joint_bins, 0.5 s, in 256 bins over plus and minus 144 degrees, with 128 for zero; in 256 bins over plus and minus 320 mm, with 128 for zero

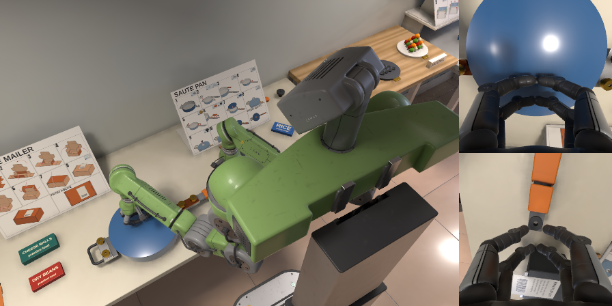R joints -30 -2 53 58 127 139 142, 469 24 904, 0 0 -100, 97 25 0, 21, tips 19 -18 145, 18 20 146, -18 9 146, -18 -9 146. L joints 30 -9 57 63 128 140 11, 457 410 915, 4 0 -100, -7 100 0, 2, tips 18 11 132, 18 -8 132, -18 -7 131, -18 6 131. Torso joints 757. Base. Camera -282 394 2041, 58 -28 -77, -47 -88 -3

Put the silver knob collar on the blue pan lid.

128 128 129 128 127 129 127 40 128 129 128 128 127 128 128 129 128 128 126 128 128 128 132 127 125 132 125 42 128 131 128 128 124 128 128 124 128 128 133 128 128 128 128 128
